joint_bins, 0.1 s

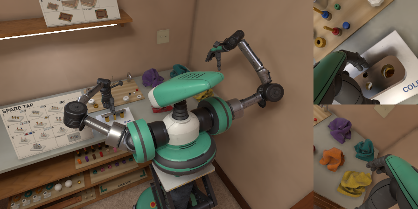R joints 52 108 10 113 113 -97 25, 331 -372 388, 0 0 -100, 100 0 0, 96, tips 15 -12 123, 21 106 124, 4 106 125, -13 107 122, -28 104 102. L joints 130 52 -124 95 107 -78 37, 491 247 88, -57 -2 -82, -82 0 57, 72, tips 15 -4 125, 24 -90 125, 7 -91 125, -10 -40 66, -21 -39 60. Torso joints 211. Base. Camera -440 333 920, 69 -30 -66, -40 -92 0

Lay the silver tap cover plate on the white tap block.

129 128 128 128 128 128 128 255 128 128 128 128 128 128 128 128 128 128 128 128 128 128 128 128 129 128 129 127 128 129 190 128 128 128 128 128 128 128 128 128 128 128 128 128 128 128 128 128 128 128
